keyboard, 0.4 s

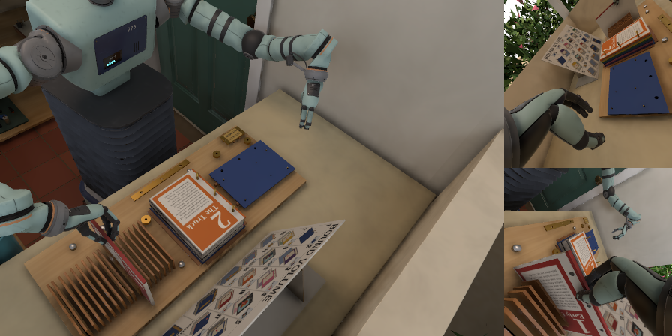R -238 700 341, 32 92 -21, 68 -6 73, 4, tips 13 30 105, 18 47 106, 4 47 106. L 222 691 739, 0 100 0, 7 0 100, 39, tips 12 -14 104, 18 -65 105, 4 -65 106. Base. Camera 858, 8 78 62, 99 -10 0

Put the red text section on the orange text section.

R> d1 r6 x4 thumb 4 26 -16 index -2 -16 -10 middle 0 -6 -4 L> x1
